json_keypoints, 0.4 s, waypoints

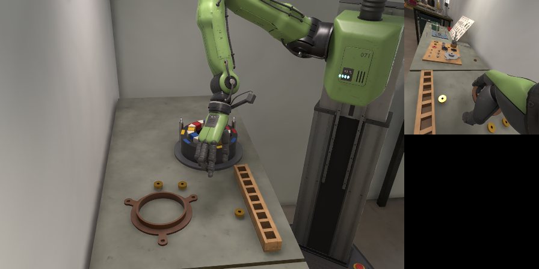R 475 -253 126, 2 21 -98, 100 -5 1, 66, tips 15 19 125, 22 108 123, 4 91 120, -12 79 113. Base. Camera 1259 130 725, -75 -42 -50, -50 87 2
{"arm": {"points": [472.5, -278.6, 243.5, 432.5, -250.5, 125.9, 518.0, -255.1, 126.9], "thumb": [14.9, 18.6, 124.6], "index": [21.7, 107.8, 123.4], "middle": [4.5, 90.7, 119.5], "ring": [-11.5, 78.9, 113.1]}, "base": [0.0, 0.0, 0.000]}

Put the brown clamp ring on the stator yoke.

{"arm": {"points": [472.0, -278.0, 243.3, 430.2, -249.8, 125.6, 519.3, -254.6, 126.7], "thumb": [15.0, 18.7, 124.6], "index": [21.8, 108.6, 123.4], "middle": [4.4, 98.8, 123.5], "ring": [-11.5, 86.8, 118.2]}, "base": [31.3, 1.1, 0.072]}
